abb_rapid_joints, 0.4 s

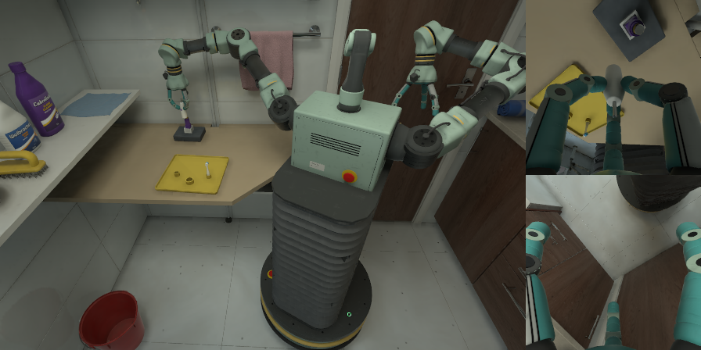R joints 118 34 -86 113 -104 143 161, 334 -170 289, -24 -17 -96, 63 72 -29, 142, tips 0 -82 147, 71 41 147, -71 41 147. L joints 132 47 73 76 -90 -98 101, 66 749 203, 0 1 -100, 96 29 0, 19, tips 0 18 146, 15 -8 146, -15 -8 146. Torso joints 263. Base. Camera -754 -175 768, 65 40 -64, 51 -86 -2
T_ROB_R: MoveAbsJ [117.8,34.2,-85.7,112.6,-103.9,142.8,160.9], vmax, fine, tool0;
T_ROB_R: g_MoveTo 142.1;
T_ROB_R: Set_thumb [0.0,-81.8,146.7];
T_ROB_R: Set_index [70.7,40.8,146.7];
T_ROB_R: Set_middle [-70.7,40.8,146.7];
T_ROB_L: MoveAbsJ [131.5,47.5,73.2,76.3,-89.7,-98.1,100.8], vmax, fine, tool0;
T_ROB_L: g_MoveTo 19.0;
T_ROB_L: Set_thumb [0.0,18.5,145.8];
T_ROB_L: Set_index [14.6,-8.5,146.0];
T_ROB_L: Set_middle [-15.1,-8.2,146.2];
Set_torso [263.2];
Set_base [0.0,0.0,0.0];

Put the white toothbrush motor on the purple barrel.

T_ROB_R: MoveAbsJ [117.8,34.3,-85.7,112.6,-103.9,142.8,160.9], vmax, fine, tool0;
T_ROB_L: MoveAbsJ [129.7,51.4,79.2,61.1,-89.7,-99.9,144.2], vmax, fine, tool0;
T_ROB_L: g_MoveTo 4.3;
T_ROB_L: Set_thumb [0.0,3.6,138.6];
T_ROB_L: Set_index [-4.3,2.5,134.1];
T_ROB_L: Set_middle [5.1,3.0,134.0];
Set_base [-0.2,0.0,0.0];
